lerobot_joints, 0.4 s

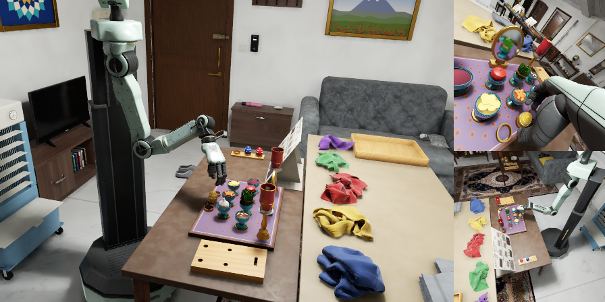R joints -47 8 116 -32 -98 41, 487 288 899, 4 -4 -100, 99 -12 5, 54, tips 20 19 149, 31 93 150, 8 93 150, -13 48 79. Torso joints 645. Base. Camera 1737 -414 1642, -79 47 -39, 50 87 5
{"j1.pos": -46.9, "j2.pos": 8.4, "j3.pos": 116.0, "j4.pos": -32.4, "j5.pos": -98.1, "j6.pos": 41.1, "grip.pos": 47, "thumb_x.pos": 19.8, "thumb_y.pos": 19.3, "thumb_z.pos": 148.5, "index_x.pos": 30.8, "index_y.pos": 92.8, "index_z.pos": 149.9, "middle_x.pos": 8.5, "middle_y.pos": 92.9, "middle_z.pos": 149.9, "ring_x.pos": -13.3, "ring_y.pos": 48.4, "ring_z.pos": 79.2, "t1.pos": 644.9, "forward.pos": 0.0, "left.pos": 0.0, "turn_left.pos": 0.0}

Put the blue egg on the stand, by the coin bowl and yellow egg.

{"j1.pos": -58.0, "j2.pos": 7.4, "j3.pos": 117.2, "j4.pos": -32.8, "j5.pos": -96.2, "j6.pos": 35.1, "grip.pos": 47, "thumb_x.pos": 19.9, "thumb_y.pos": 19.1, "thumb_z.pos": 148.8, "index_x.pos": 30.6, "index_y.pos": 93.7, "index_z.pos": 149.6, "middle_x.pos": 8.4, "middle_y.pos": 92.3, "middle_z.pos": 149.8, "ring_x.pos": -13.4, "ring_y.pos": 49.0, "ring_z.pos": 78.7, "t1.pos": 644.9, "forward.pos": -0.2, "left.pos": 0.0, "turn_left.pos": 0.0}
